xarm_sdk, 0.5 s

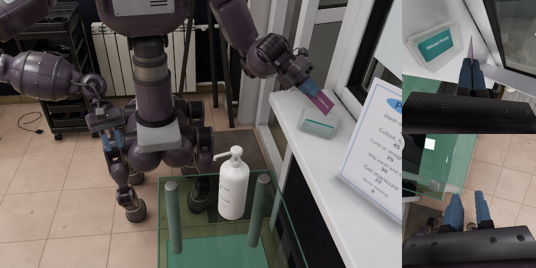R 532 -135 871, 55 18 -81, 34 -94 2, 21. L 524 454 979, 54 62 -58, 58 22 78, 0. Camera 1250 -7 1480, -76 14 -64, 18 98 0
right.set_servo_cartesian([531.5, -134.5, 870.7, 178.5, -35.6, 20.4])
right.set_gripper_position(191)
left.set_servo_cartesian([523.7, 453.9, 978.6, 126.5, -13.8, 129.0])
left.set_gripper_position(0)

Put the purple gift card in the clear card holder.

right.set_servo_cartesian([531.6, -134.4, 870.7, 178.6, -35.6, 20.4])
left.set_servo_cartesian([520.6, 463.6, 974.7, 126.8, -14.2, 129.9])
